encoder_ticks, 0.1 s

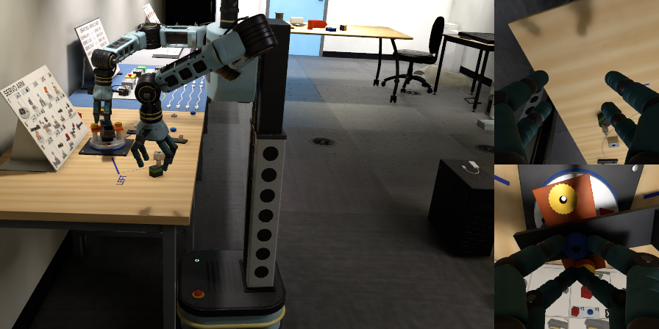R joints 89 20 -99 87 -95 79 157, 496 -36 108, 8 0 -100, -2 100 0, 17, tips 19 -17 130, 19 17 130, -19 5 130, -19 -5 130. L joints 31 121 -54 123 115 -63 163, 279 438 136, -6 -17 -98, 94 -34 0, 54, tips 19 35 131, 19 -35 131, -19 -35 131, -19 35 131. Torso joints 698. Base. Camera 201 1788 674, -12 -92 -37, -99 11 6
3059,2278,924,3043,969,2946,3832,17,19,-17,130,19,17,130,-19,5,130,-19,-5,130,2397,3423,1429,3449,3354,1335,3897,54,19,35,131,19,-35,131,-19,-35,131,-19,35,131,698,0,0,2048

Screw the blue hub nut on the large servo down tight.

3060,2276,925,3037,968,2945,3829,16,20,-18,130,19,18,130,-19,6,130,-19,-5,130,2396,3422,1430,3448,3353,1334,3898,54,19,35,131,19,-35,132,-19,-35,132,-19,35,132,698,0,0,2048
